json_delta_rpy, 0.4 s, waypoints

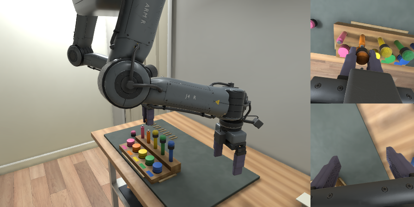R 245 -293 125, 2 0 -100, -26 -97 0, 94. L 152 61 161, 0 0 -100, 0 -100 0, 26. Base. Camera -260 -663 527, 50 80 -32, 85 -53 -1

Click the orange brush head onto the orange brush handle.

{"right": {"position": {"x": 0.2, "y": -0.2, "z": 0.0}}, "left": {"position": {"x": -1.9, "y": 0.9, "z": -27.0}, "grip": 0.01}, "base": {"forward": 0.0, "left": 0.1, "turn_left": 0.0}}
